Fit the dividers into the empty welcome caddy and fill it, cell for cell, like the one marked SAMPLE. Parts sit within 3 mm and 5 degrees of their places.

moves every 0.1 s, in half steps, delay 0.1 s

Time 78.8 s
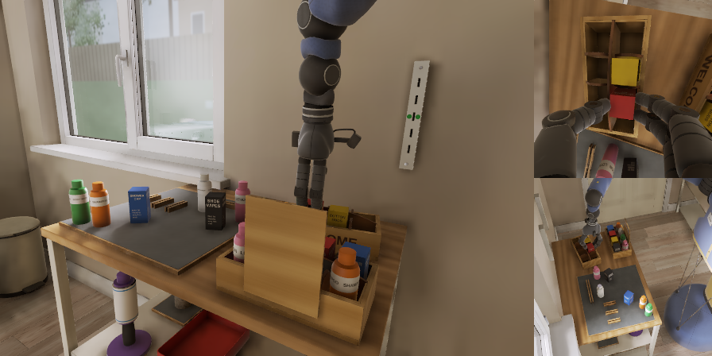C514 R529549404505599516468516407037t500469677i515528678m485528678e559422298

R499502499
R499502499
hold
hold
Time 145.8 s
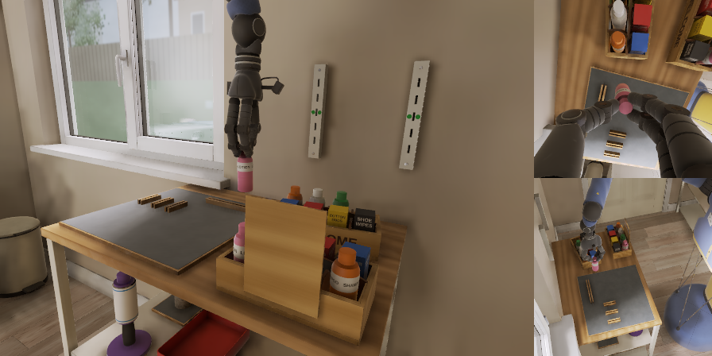C514 R490520427499600497469497405011t500484677i515517678m485517679e534398337

R590466478497500500500e521484455
R598482475497500500500e524498458
R598492475e526508461
R598498475497500500500e523508467
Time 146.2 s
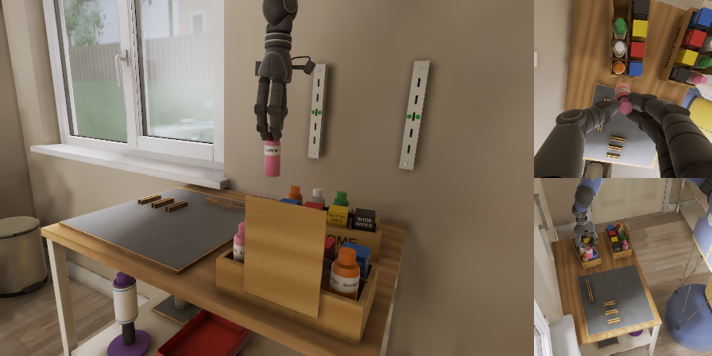C514 R508512423498600496469496405011t500484677i515516678m485517679e538393326

R600496477e520506469
R598496475499500499500e519508471
R600496474499500499500e516508473
R600496474499500499500
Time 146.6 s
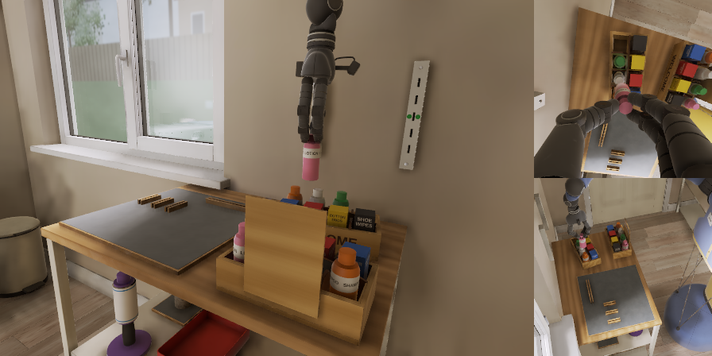C514 R533512417497600494469494405011t500484677i515516678m485517679e544394316

R595496475
R584498478499500499500
R567504483
R544508488
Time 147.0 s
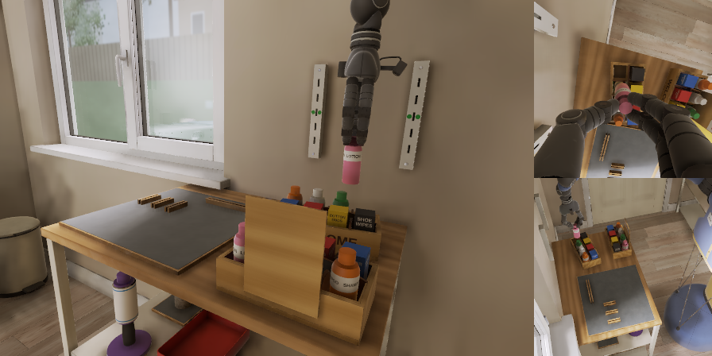C514 R554512412497600494469493405011t500484677i515516678m485517679e547396312

R526510492
R510508496
R501506499
R499502499
